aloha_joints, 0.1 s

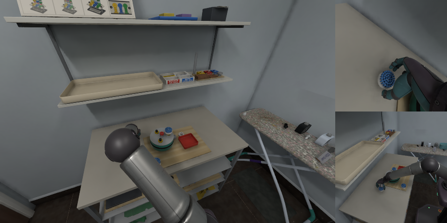R joints -34 55 -32 79 25 18 10, 699 141 42, 0 0 -100, 99 -14 0, 68, tips 15 5 124, 24 88 125, 6 88 125, -10 40 66, -22 39 59. Torso joints 697. Base. Camera 26 125 740, 77 -29 -57, -35 -94 0
[-0.601, 0.961, -0.550, 1.376, 0.432, 0.315, 0.166, 0.71, 0.015, 0.005, 0.124, 0.024, 0.088, 0.125, 0.006, 0.088, 0.125, -0.010, 0.040, 0.066, -0.022, 0.039, 0.059, 0.697, 0.000, 0.000, 0.000]

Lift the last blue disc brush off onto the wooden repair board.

[-0.587, 0.840, -0.571, 1.408, 0.399, 0.392, 0.129, 0.71, 0.015, 0.005, 0.124, 0.024, 0.089, 0.126, 0.006, 0.088, 0.126, -0.010, 0.040, 0.066, -0.021, 0.039, 0.059, 0.697, 0.000, 0.000, 0.000]
